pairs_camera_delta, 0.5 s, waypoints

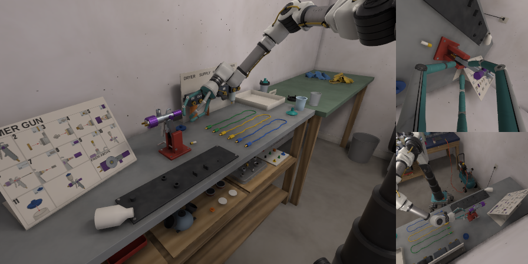R -39 -70 960, -57 78 -25, -46 -56 -69, 37, tips 0 -24 199, 22 12 199, -22 13 199. Base. Camera 530, -2 -89 -46

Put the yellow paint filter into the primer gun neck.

position x=+5 y=+20 z=+16 rotation rx=+40.4 ry=-48.3 rz=+0.6 grip=-1 index index_x=+0 index_y=-1 index_z=+0 middle middle_x=+0 middle_y=+0 middle_z=+0 | base forward=+0 left=+0 turn_left=+0.0
